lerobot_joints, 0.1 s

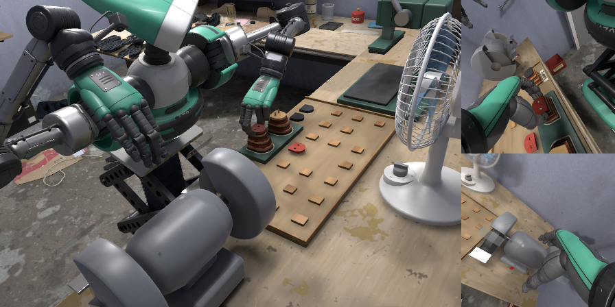R joints 144 78 -77 109 -84 105 -149, 421 -347 290, -1 0 -100, 100 0 -1, 96, tips 15 -12 123, 21 106 124, 4 106 125, -13 107 122, -28 104 102. L joints 123 60 -91 129 121 -60 -23, 363 57 88, 0 -2 -100, 0 100 -2, 35, tips 15 -20 124, 24 -70 125, 7 -71 125, -10 -43 56, -22 -42 51. Torso joints 156. Base. Camera 919 -663 637, -56 61 -57, 78 62 -11
{"right_j1.pos": 143.9, "right_j2.pos": 78.4, "right_j3.pos": -77.1, "right_j4.pos": 108.9, "right_j5.pos": -84.0, "right_j6.pos": 105.1, "right_j7.pos": -148.7, "right_grip.pos": 100, "right_thumb_x.pos": 15.0, "right_thumb_y.pos": -12.0, "right_thumb_z.pos": 123.1, "right_index_x.pos": 21.1, "right_index_y.pos": 105.6, "right_index_z.pos": 124.2, "right_middle_x.pos": 3.9, "right_middle_y.pos": 106.3, "right_middle_z.pos": 125.3, "right_ring_x.pos": -12.5, "right_ring_y.pos": 106.7, "right_ring_z.pos": 121.6, "right_little_x.pos": -28.1, "right_little_y.pos": 104.4, "right_little_z.pos": 102.2, "left_j1.pos": 123.3, "left_j2.pos": 60.4, "left_j3.pos": -91.5, "left_j4.pos": 129.4, "left_j5.pos": 121.5, "left_j6.pos": -60.3, "left_j7.pos": -23.2, "left_grip.pos": 37, "left_thumb_x.pos": 15.0, "left_thumb_y.pos": -20.3, "left_thumb_z.pos": 124.2, "left_index_x.pos": 23.8, "left_index_y.pos": -70.2, "left_index_z.pos": 124.8, "left_middle_x.pos": 6.7, "left_middle_y.pos": -70.6, "left_middle_z.pos": 124.9, "left_ring_x.pos": -10.0, "left_ring_y.pos": -42.7, "left_ring_z.pos": 56.1, "left_little_x.pos": -22.0, "left_little_y.pos": -42.0, "left_little_z.pos": 50.8, "t1.pos": 156.1, "forward.pos": 0.0, "left.pos": 0.0, "turn_left.pos": 0.0}

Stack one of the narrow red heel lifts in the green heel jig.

{"right_j1.pos": 143.9, "right_j2.pos": 78.4, "right_j3.pos": -77.1, "right_j4.pos": 108.9, "right_j5.pos": -84.0, "right_j6.pos": 105.1, "right_j7.pos": -148.7, "right_grip.pos": 100, "right_thumb_x.pos": 14.9, "right_thumb_y.pos": -12.0, "right_thumb_z.pos": 123.1, "right_index_x.pos": 21.1, "right_index_y.pos": 105.6, "right_index_z.pos": 124.3, "right_middle_x.pos": 3.9, "right_middle_y.pos": 106.3, "right_middle_z.pos": 125.3, "right_ring_x.pos": -12.6, "right_ring_y.pos": 106.7, "right_ring_z.pos": 121.6, "right_little_x.pos": -28.1, "right_little_y.pos": 104.3, "right_little_z.pos": 102.2, "left_j1.pos": 123.1, "left_j2.pos": 60.4, "left_j3.pos": -91.6, "left_j4.pos": 129.5, "left_j5.pos": 121.3, "left_j6.pos": -60.1, "left_j7.pos": -23.2, "left_grip.pos": 38, "left_thumb_x.pos": 15.0, "left_thumb_y.pos": -19.7, "left_thumb_z.pos": 124.1, "left_index_x.pos": 23.8, "left_index_y.pos": -72.2, "left_index_z.pos": 124.8, "left_middle_x.pos": 6.6, "left_middle_y.pos": -71.5, "left_middle_z.pos": 124.8, "left_ring_x.pos": -10.0, "left_ring_y.pos": -41.2, "left_ring_z.pos": 56.1, "left_little_x.pos": -21.6, "left_little_y.pos": -42.0, "left_little_z.pos": 50.7, "t1.pos": 156.1, "forward.pos": 0.0, "left.pos": 0.0, "turn_left.pos": 0.0}
